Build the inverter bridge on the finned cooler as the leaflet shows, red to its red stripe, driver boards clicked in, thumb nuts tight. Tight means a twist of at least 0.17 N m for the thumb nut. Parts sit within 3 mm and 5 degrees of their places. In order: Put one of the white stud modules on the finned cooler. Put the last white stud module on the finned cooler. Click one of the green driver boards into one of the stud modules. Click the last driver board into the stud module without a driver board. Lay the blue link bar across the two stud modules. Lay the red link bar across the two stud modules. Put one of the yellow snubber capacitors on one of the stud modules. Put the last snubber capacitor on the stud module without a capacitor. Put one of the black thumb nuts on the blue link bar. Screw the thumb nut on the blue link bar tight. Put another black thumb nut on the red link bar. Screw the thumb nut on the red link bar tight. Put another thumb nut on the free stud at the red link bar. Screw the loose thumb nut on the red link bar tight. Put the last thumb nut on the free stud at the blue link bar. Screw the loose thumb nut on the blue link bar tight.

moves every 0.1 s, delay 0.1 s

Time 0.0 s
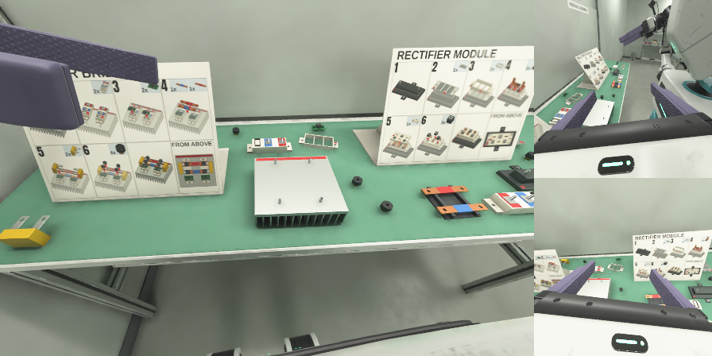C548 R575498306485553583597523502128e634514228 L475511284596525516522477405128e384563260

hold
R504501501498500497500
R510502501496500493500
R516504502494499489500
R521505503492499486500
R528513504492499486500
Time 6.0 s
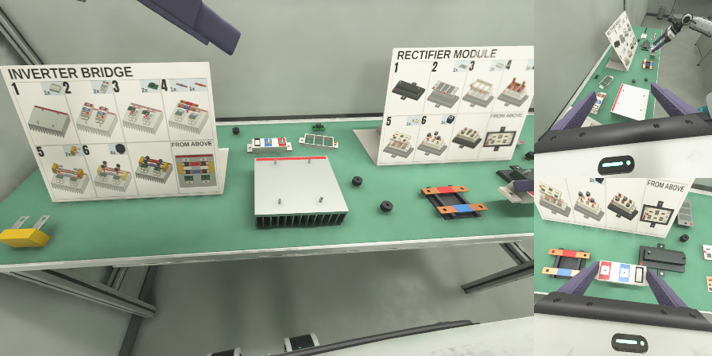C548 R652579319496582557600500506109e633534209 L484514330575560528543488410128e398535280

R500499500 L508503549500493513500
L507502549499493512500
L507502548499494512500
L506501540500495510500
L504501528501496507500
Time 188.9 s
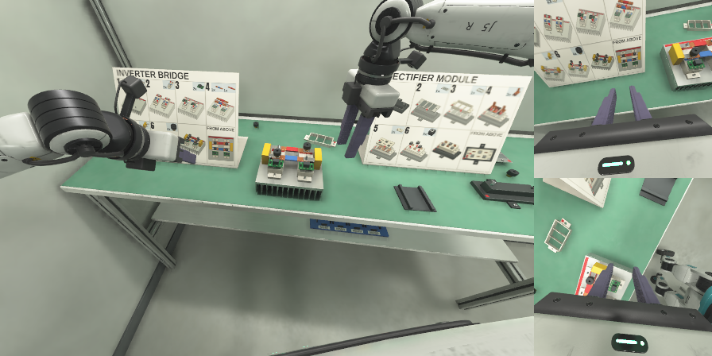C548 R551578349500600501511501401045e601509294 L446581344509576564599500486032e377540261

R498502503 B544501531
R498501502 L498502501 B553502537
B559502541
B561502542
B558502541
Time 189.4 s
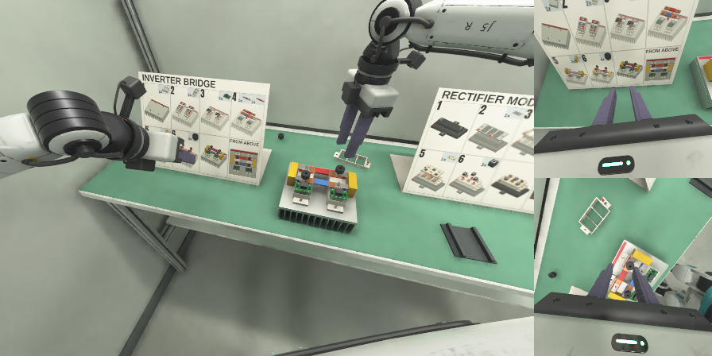C548 R551578349500600501511501401045e601509294 L446581343509576564599500486032e377540260

B553502538
R500499499500500500500 B545502532
B534501524
B521501515
R502499497 L502498498 B509500506
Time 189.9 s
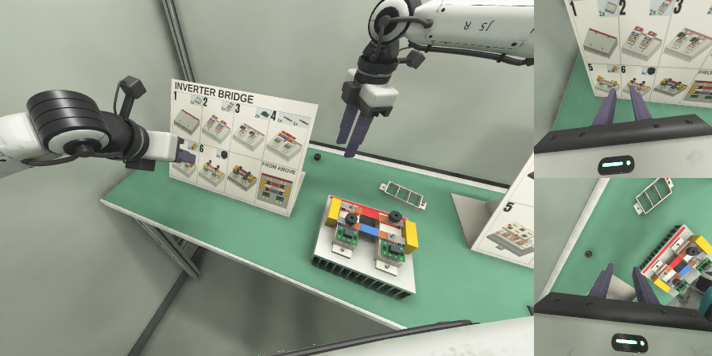C548 R551579349500600500511500401045e601509293 L446582343509577563599500486032e378540259

hold
hold
hold
hold
hold
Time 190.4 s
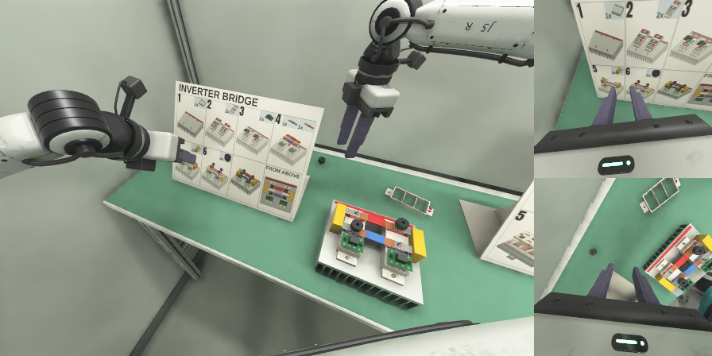C548 R551579349500600500511500401045e602509293 L446581343509577564599500486032e377540260

hold
R499507509
R498515519
R497522528
R496526533
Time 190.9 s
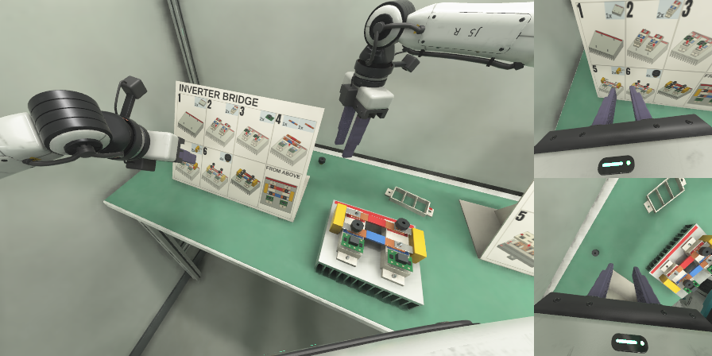C548 R550582353500600500511500401045e599511296 L446581343509577564599500486032e377540260

R495527535
R496527536
R496529534
R496531530
R497528520
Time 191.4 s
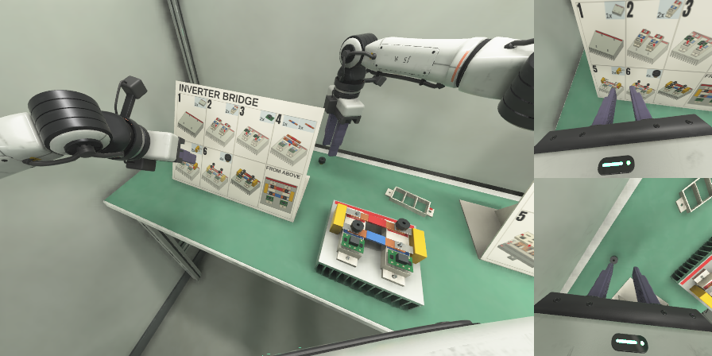C548 R548597372500600499511499401045e583521306 L446581343509577564599500486032e378540260

R499522509
R500512503
hold
hold
R500499500500499500500
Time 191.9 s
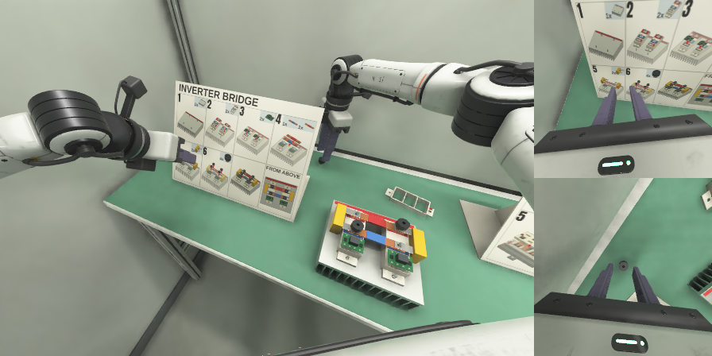C548 R548607377500600500511500401045e576528309 L446581343509577564599500486032e377540260

R500500500
R499500500500500500500
R500501500
R500506500
R501513500
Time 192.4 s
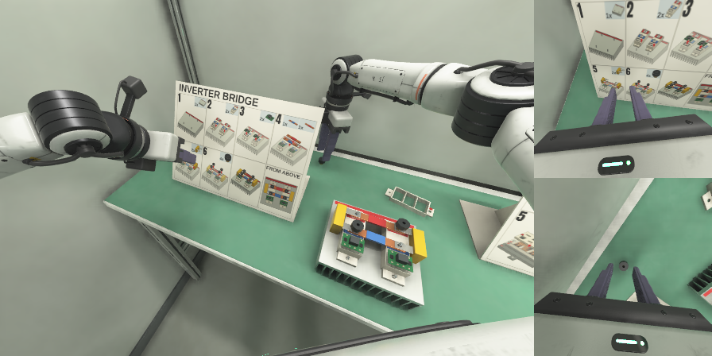C548 R548607377500600500511500401045e576528309 L446581343509577564599500486032e378540260

R501515500
R501514499
R500508499
R500503500
hold
